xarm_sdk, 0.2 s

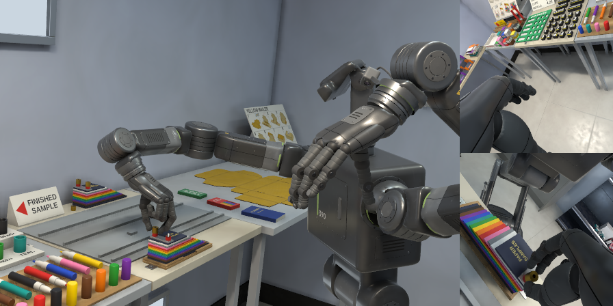R 500 -133 92, -1 1 -100, -90 44 2, 16, tips 15 31 124, 24 62 126, 6 63 125, -10 40 66, -22 39 59. L 382 495 353, 0 0 -100, -100 0 0, 96, tips 15 12 123, 21 -106 124, 4 -106 125, -13 -107 122, -28 -104 102. Base. Camera 788 1195 556, -32 -93 -19, -95 31 10
right.set_servo_cartesian([499.8, -132.9, 92.2, 179.1, 0.5, -116.2])
right.set_gripper_position(146)
right.move_thumb(14.8, 31.1, 124.4)
right.move_index(23.8, 62.4, 125.6)
right.move_middle(5.9, 62.7, 125.2)
right.move_ring(-9.8, 40.1, 65.8)
right.move_little(-21.5, 39.4, 59.5)
left.set_servo_cartesian([382.4, 494.9, 353.2, 179.9, -0.1, -90.0])
left.set_gripper_position(850)
left.move_thumb(15.0, 12.0, 123.1)
left.move_index(21.1, -105.6, 124.2)
left.move_middle(4.0, -106.2, 125.3)
left.move_ring(-12.6, -106.9, 121.5)
left.move_little(-28.2, -104.4, 102.2)
base.move(0.0, 0.0, 0.0)

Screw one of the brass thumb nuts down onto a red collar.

right.set_servo_cartesian([500.4, -132.7, 92.2, 179.9, -0.1, -94.7])
right.set_gripper_position(58)
right.move_thumb(14.8, 36.0, 124.4)
right.move_index(23.8, 56.8, 125.6)
right.move_middle(5.9, 57.9, 125.2)
right.move_ring(-9.8, 40.0, 65.8)
right.move_little(-21.5, 39.6, 59.4)
left.set_servo_cartesian([382.2, 494.9, 353.4, 180.0, -0.1, -90.0])
